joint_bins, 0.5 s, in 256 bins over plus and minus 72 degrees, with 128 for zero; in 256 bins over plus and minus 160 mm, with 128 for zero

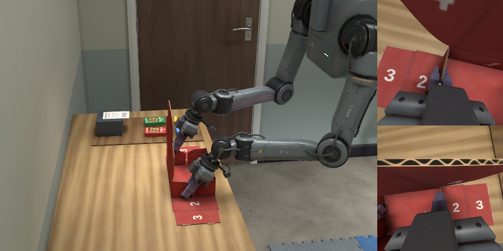R joints 11 2 -24 88 17 -71 8, 571 -116 85, 48 1 -88, 1 -100 0, 0. L joints 9 7 -32 82 16 -55 19, 561 113 25, 59 1 -81, 2 -100 0, 9. Torso joints 554. Base. Camera 752 1520 948, -13 -90 -42, -99 14 1

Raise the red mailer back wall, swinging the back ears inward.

124 129 133 137 125 124 126 0 128 128 128 128 128 128 128 0 128 128 128 128
